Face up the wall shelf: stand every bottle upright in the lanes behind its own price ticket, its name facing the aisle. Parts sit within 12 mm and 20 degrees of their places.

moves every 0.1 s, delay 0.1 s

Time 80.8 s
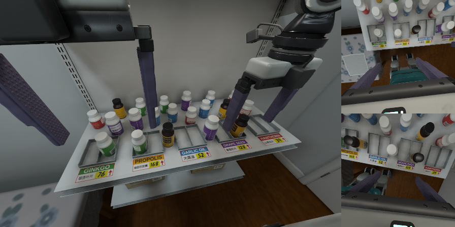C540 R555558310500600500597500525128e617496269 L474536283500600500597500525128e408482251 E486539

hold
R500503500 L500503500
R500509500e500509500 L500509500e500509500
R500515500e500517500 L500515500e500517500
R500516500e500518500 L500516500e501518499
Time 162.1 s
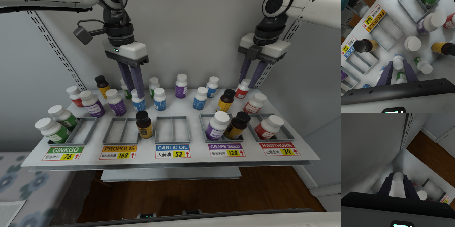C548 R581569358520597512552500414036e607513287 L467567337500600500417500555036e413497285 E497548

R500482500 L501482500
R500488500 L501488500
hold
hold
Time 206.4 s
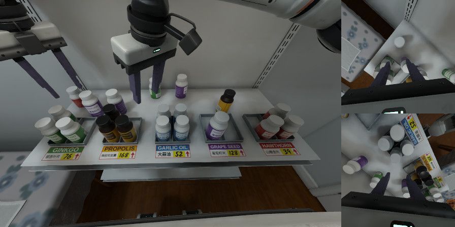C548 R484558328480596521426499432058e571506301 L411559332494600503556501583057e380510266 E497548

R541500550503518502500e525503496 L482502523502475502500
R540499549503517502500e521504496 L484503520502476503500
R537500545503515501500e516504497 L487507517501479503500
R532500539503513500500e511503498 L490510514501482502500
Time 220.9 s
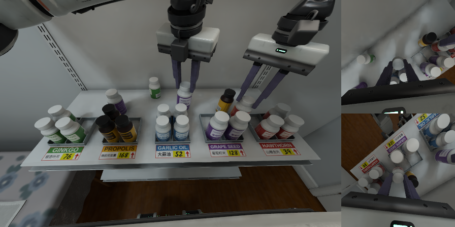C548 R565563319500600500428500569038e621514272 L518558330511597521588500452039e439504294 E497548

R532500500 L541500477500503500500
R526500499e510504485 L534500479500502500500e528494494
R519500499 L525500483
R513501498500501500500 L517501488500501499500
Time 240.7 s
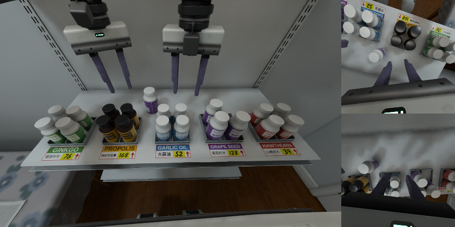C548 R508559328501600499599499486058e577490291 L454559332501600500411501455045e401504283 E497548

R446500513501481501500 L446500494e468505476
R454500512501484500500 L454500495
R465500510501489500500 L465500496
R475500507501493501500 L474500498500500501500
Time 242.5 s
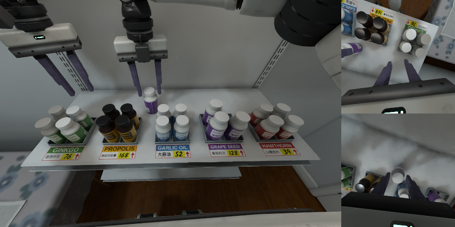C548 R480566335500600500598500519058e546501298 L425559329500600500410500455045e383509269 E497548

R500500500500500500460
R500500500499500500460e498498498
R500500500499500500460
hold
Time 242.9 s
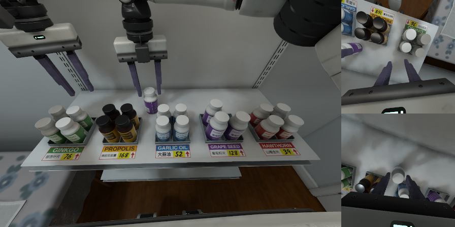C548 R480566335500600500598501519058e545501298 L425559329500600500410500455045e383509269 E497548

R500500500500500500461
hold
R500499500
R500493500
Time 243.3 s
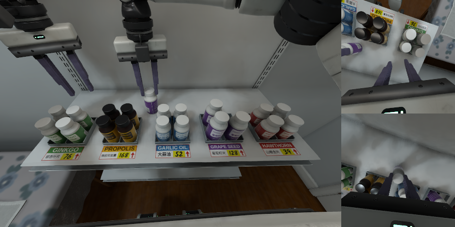C548 R480566335500600499598501519037e545500298 L425559329500600500410500455045e383509269 E497548

R500487500
R500483500
R500482500
R500488500
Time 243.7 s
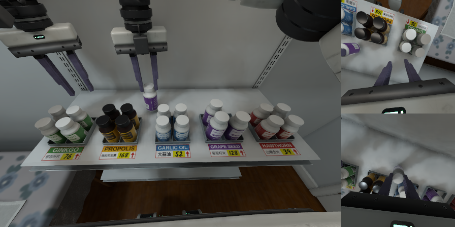C548 R480560335500600499598501519037e544499297 L425559329500600500410500455045e383509269 E497548

hold
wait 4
R500501500
hold
R500500500
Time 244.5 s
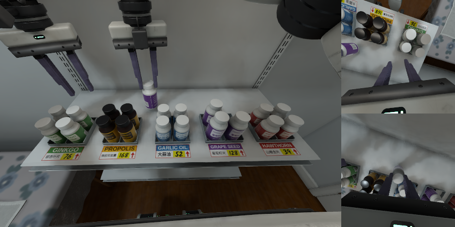C548 R480558335500600499598501519037e544498296 L425559329500600500410500455045e383509269 E497548

hold
hold
R502499500501497500500
R505500500501492499500
R512500500500482500500
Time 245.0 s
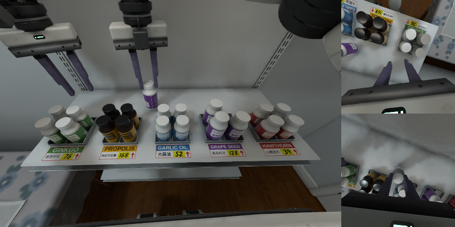C548 R481558335500600500597500525037e545498296 L425559329500600500410500455045e383509269 E497548

R520500501499471500500e521499503
R532499502499463500500e532499503
R542499502500459500500e541502504
R550500503500457500500e548504502
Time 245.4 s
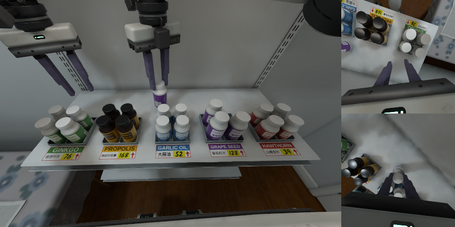C548 R492558336500600500577500564037e554498298 L425559329500600500410500455045e383509269 E497548

R554500503500457499500e550506499
R556500501500457499500e549507496
R557500500499457499500e548510493
R557499499499457499500e547512490
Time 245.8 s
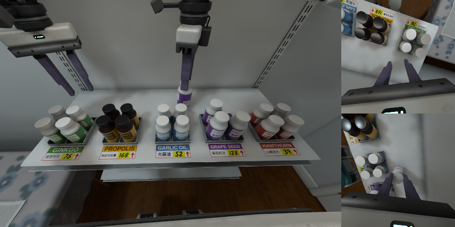C548 R519558337500600500514500599037e581502296 L425559329500600500410500455045e383509269 E497548

R555500497499457500500e545512487
R551500494500457500500e541512485
R546500489500457499500e538512483
R537499485500457499500e531510484
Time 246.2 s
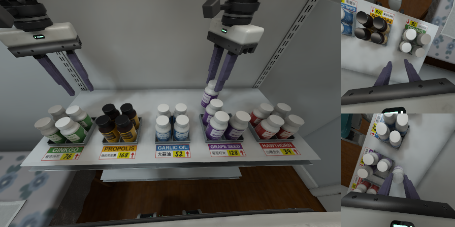C548 R541558334500600500450499587037e600507290 L425559329500600500410500455045e383509269 E497548

R528499481499456499500e526510485
R518500476499456500500e521508486
R510500474500458500500
R505500477500461500500
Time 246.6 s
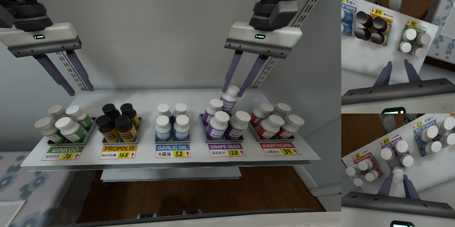C548 R550558324500600501408500538037e611511283 L425559329500600500410500455045e383509269 E497548

R502501482499466500500
R500503489499478500500
R500506494500489500500
R500510498500495500500
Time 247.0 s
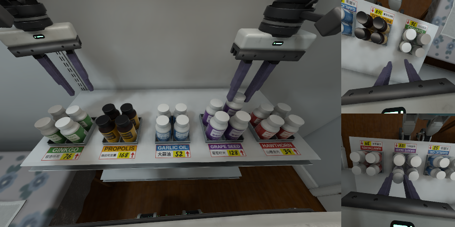C548 R551559319500600500400500505037e613513282 L425559329500600500410500455045e383509269 E497548

R500514499
R500513500
R500510500500500500510e502502499
R500506500500500500508e501499499
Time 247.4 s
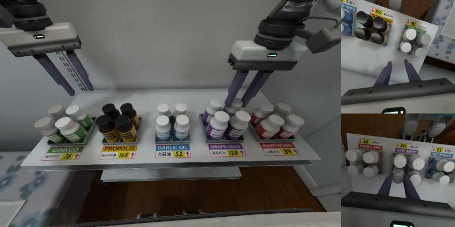C548 R551565318500600500400500502037e614516282 L425559329500600500410500455045e383509269 E497548

hold
hold
hold
hold
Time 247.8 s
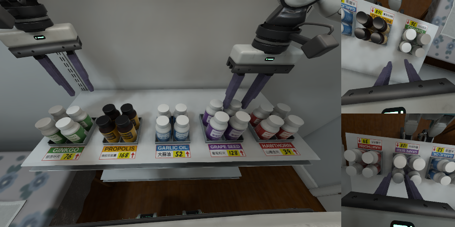C548 R551566318500600500400500502045e614516282 L425559329500600500410500455045e383509269 E497548

hold
hold
R500493500 L500500499
R500487500 L500499496500500500540
R499485500 L500498489500500500540
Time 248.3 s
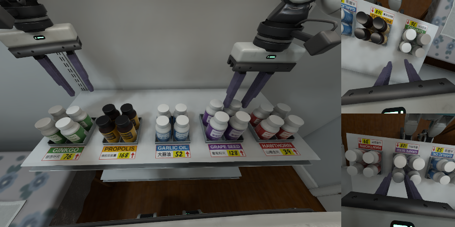C548 R551564318500600500400500502045e614515282 L425559328500600500410500455045e383509269 E497548

R500486499 L501497480500500500540
R501491494 L501496470500500500540
R502497487500500500540 L500496461500500500521
R505499476500500500540 L501496452
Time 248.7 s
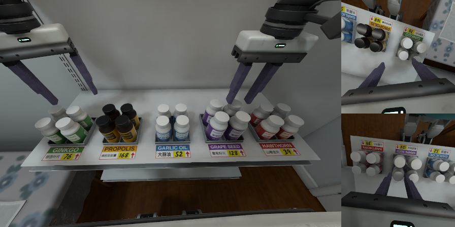C548 R551559315500600500400500502045e614514281 L426558316500600501410500456100e377510261 E497548

R508500466500500500540 L502495446e483503470
R510500456500500500540e518501477 L501495445e485503469
R510498450499500500532e519501474 L501495448
R509494452e516500476 L501495454
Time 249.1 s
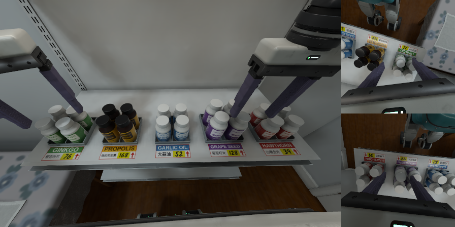C548 R555558297500600501400500502100e622514271 L426555293500600501410500456100e370512248 E497548

R509490457 L501496461
R507489467 L501496471
R505490476 L500496480
R503493486 L500498489
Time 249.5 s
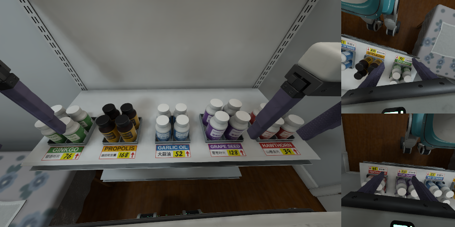C548 R559554282500600501400500502100e626514264 L426553279500600501410500456100e367514242 E497548

R501496493 L500499494
hold
hold
hold
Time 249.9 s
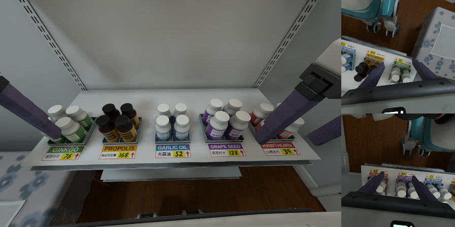C548 R559553281500600500400500502100e626514263 L426553277500600500410500455100e367514241 E497548

hold
hold
hold
hold
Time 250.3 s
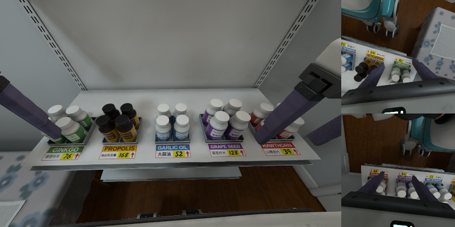C548 R559553281500600500400500502100e626514263 L426553278500600500410500456100e367514241 E497548

hold
hold
hold
hold
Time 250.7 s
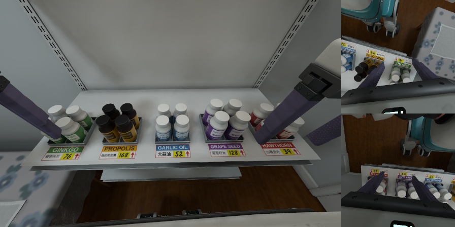C548 R559553281500600500400500502100e626514263 L426553278500600500410500456100e367514241 E497548

done
